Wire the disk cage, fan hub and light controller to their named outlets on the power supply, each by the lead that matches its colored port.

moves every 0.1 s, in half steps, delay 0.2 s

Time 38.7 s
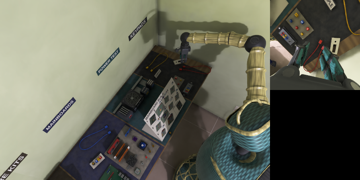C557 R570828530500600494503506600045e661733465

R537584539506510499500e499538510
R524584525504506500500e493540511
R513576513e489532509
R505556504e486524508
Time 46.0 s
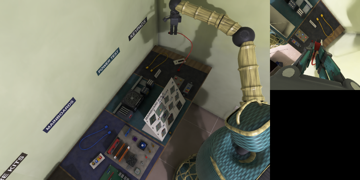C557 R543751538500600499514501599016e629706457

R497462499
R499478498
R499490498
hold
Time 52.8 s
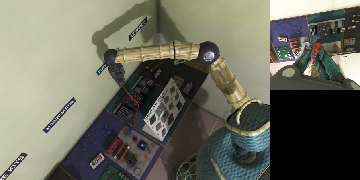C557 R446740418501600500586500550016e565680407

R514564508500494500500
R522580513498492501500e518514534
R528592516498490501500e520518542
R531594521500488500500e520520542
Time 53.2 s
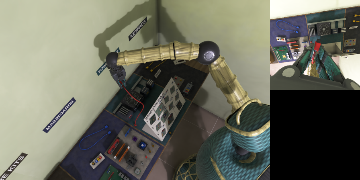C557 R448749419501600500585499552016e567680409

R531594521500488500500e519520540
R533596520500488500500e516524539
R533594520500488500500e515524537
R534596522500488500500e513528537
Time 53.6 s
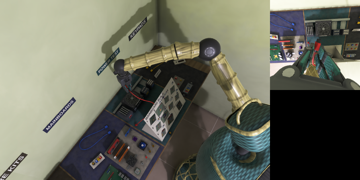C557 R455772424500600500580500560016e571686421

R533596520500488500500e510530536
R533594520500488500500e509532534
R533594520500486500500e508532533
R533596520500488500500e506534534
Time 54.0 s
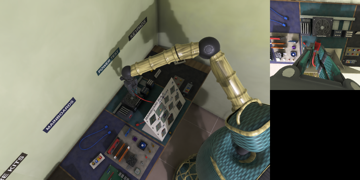C557 R461791428500600500575500566016e573691427

R533596520501488502500e503536533
R533596520500488500500e502540531
R531596517500488500500e499542529
R530596515500490500500e497542525
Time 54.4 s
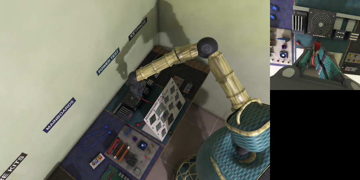C557 R469813433500600500568500573016e574699434

R528596511500492500500e493544523
R528598509500492500500e488544519
R525596506501494502500e487544517
R521588504501494502500e485542514
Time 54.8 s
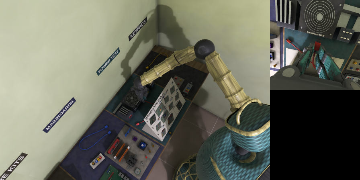C557 R476838437501600499561500579016e573711441

R519576500e486538511
R515560498500496500500e489532509
R511542498
R507526500
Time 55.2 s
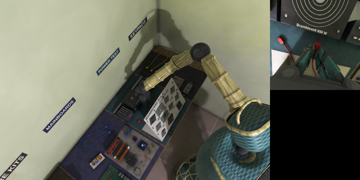C557 R480855438500600500558500581016e570718444

R503512501
hold
hold
hold
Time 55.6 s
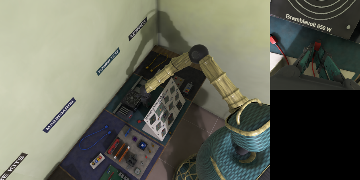C557 R482861438500600500557500582016e569722444

hold
R493498497
R486498497
R484500496
R485500495
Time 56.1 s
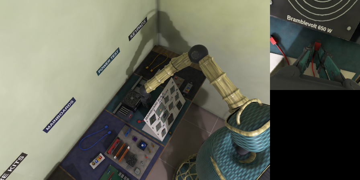C557 R481861438500600500557500582016e569722444

R486498499
R489498504
R490500506
R491500505
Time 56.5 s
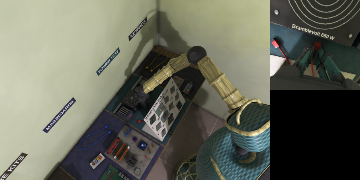C557 R477861437500600500557500582016e566723443

R491500505
R491500505
R491500505
R492500507501498502500
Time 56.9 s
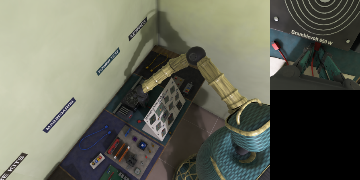C557 R476861439500600500557500582016e565724443

R489502509
R486502511e497510502
R484502512e496508500
R482502513502500503500e498506501
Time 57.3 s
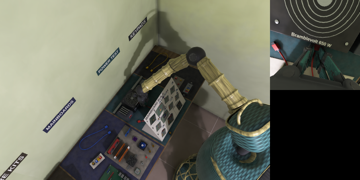C557 R475861439500600500557500582016e565726443

Re497504499
hold
R489502509
hold
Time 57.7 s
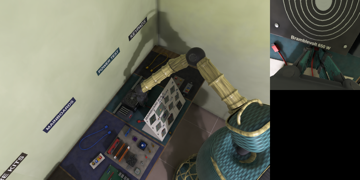C557 R474861440500600500557500582016e565726443

hold
R491502505
R495502503
R498502501501500502500
R502500499
R503500498
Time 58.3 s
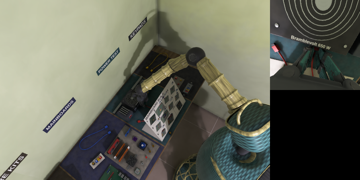C557 R474861440500600500557500582016e565726443

hold
hold
R503500498500500500510
R503500498499500498509
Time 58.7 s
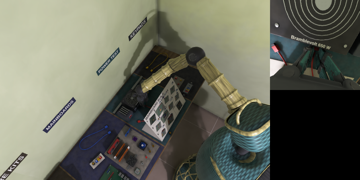C557 R474861440499600500557500582016e565725443

hold
hold
R503490498
R509472492e514478501
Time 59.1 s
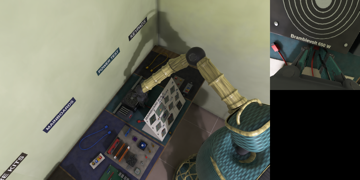C557 R474861440500600500557500582025e565725443

R513458478500494500503e517466497
R510452459500482500500e514462492
R501462448500474500506e503474489
R488484444500468500500e489494490
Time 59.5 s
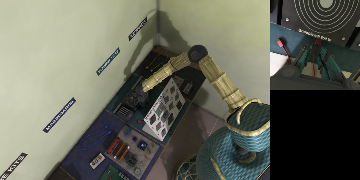C557 R477853435500600500552500586028e568718442

R480502442500464500504e479508489
R481506444500464500500e477510488
R482504443499464498504e477512488
R481504441500464500500e474514488
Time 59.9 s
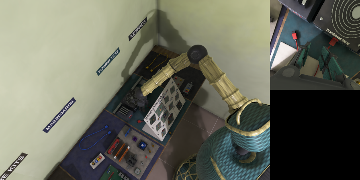C557 R473852423500600500528500596037e565718440

R481508444500466500500
R484512449500470500500
R487514454498476501500
R493512465498484501500
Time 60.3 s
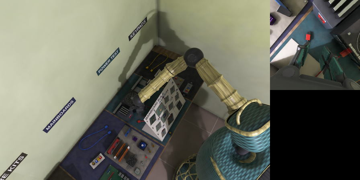C557 R470853412500600500505499600041e560720437

R497508479500492500503
R498504489
R499502498
hold
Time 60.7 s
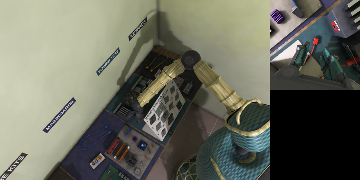C557 R468856405500600500494500600044e556722434

hold
hold
hold
hold
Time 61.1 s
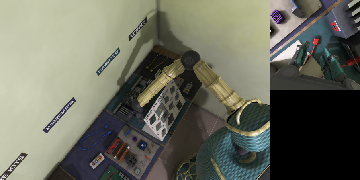C557 R468856405500600500494500600044e556722435

hold
R501514497500500500491
R500530496500500500486e490522503
R498540497
R499540498
R501536497
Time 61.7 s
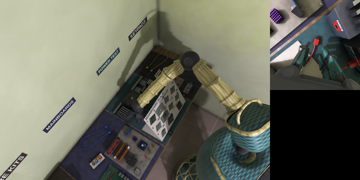C557 R468859405500600500494500600030e555725435

R499530498
R500524500
R500520500
R500510500
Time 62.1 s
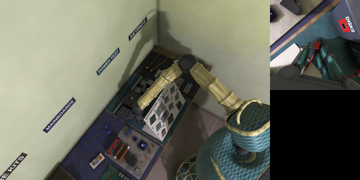C557 R468868404500600500494500600030e551730434

hold
hold
hold
R500500500500500500470
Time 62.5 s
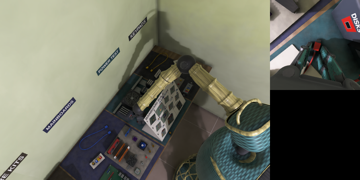C557 R468870405500600500494500600030e551731434

hold
hold
hold
R499496498500502500500
R497480499500512500500e508490502
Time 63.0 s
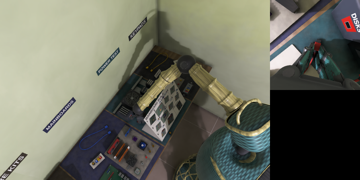C557 R468870405500600500494500600016e551731434

R495462499500524500500
R488462503500542500500
R477472504499558498500
R471486506499562498500e482488478
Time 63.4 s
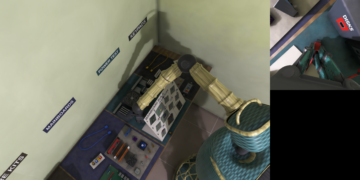C557 R467865404500600500508500600016e551726432

R474494506502556499500e480494479
R482496506502542499500e485494483
R490496503501526502500e490494487
R494498501501512502500e496496493
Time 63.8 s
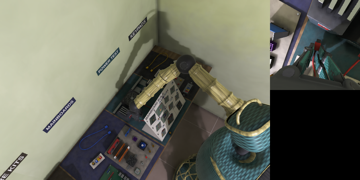C557 R461862406501600500549500587016e547724428

R497500499500504500500
hold
hold
hold
